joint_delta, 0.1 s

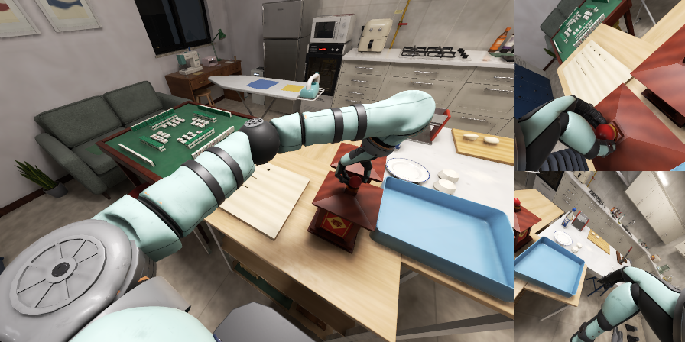R joints 93 103 -48 131 -129 120 -146, 379 -323 427, -1 0 -100, 92 -40 -1, 81, tips 13 -10 103, 18 89 104, 3 90 105. L joints 94 21 -64 63 138 -148 -145, 543 12 246, 4 -35 -94, 10 -93 35, 27, tips 12 -18 105, 18 -56 105, 3 -59 105. Torso joints 258. Base. Head 33 38. Camera 123 45 610, 59 43 -68, 54 -84 -6

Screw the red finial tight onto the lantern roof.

L544501424454578576690508t500505500i500492500m500494500 B500500500 E499499
